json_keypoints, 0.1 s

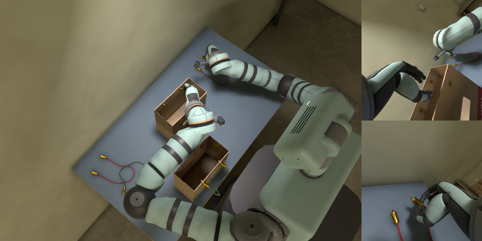R 577 -317 52, 28 0 -96, 47 -87 13, 2, tips 15 28 90, 17 48 91, 5 38 52. L 478 -51 221, 35 -15 -93, -67 65 -36, 32, tips 13 -17 105, 18 -61 106, 4 -62 106. Base. Camera 172 406 1310, 23 -31 -92, -80 -60 0
{"right": {"points": [543.4, -317.6, 167.2, 571.6, -307.8, 50.5, 581.7, -326.8, 53.4], "thumb": [14.6, 28.5, 89.6], "index": [16.7, 47.8, 91.3], "middle": [5.3, 38.0, 52.4]}, "left": {"points": [436.0, -32.5, 331.9, 460.4, -33.9, 211.6, 494.9, -67.4, 230.0], "thumb": [12.7, -17.4, 104.6], "index": [18.2, -61.2, 105.7], "middle": [3.9, -61.8, 105.6]}, "base": [0.0, 0.0, 0.000]}

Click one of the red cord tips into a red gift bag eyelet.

{"right": {"points": [541.0, -312.5, 176.1, 569.9, -302.2, 59.6, 581.8, -318.0, 62.9], "thumb": [16.1, 35.6, 86.3], "index": [17.4, 39.8, 86.8], "middle": [5.4, 37.7, 52.5]}, "left": {"points": [441.1, -31.8, 330.4, 468.3, -36.3, 210.8, 497.1, -74.9, 230.0], "thumb": [12.8, -17.1, 104.6], "middle": [3.9, -61.9, 105.6]}}
